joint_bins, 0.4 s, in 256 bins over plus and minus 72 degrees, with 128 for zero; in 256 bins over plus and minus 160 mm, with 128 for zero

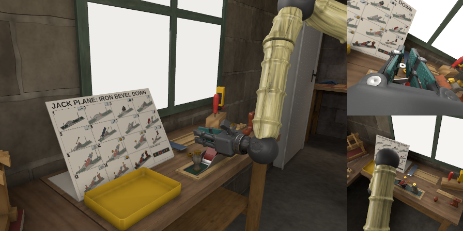R joints 118 7 25 112 -140 -95 -36, 819 -194 133, 81 -59 -9, -57 -80 18, 16. Torso joints 679. Base. Camera 773 658 426, 17 -95 -26, -98 -18 3

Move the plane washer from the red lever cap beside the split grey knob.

126 120 127 122 137 125 147 22 130 128 128 128
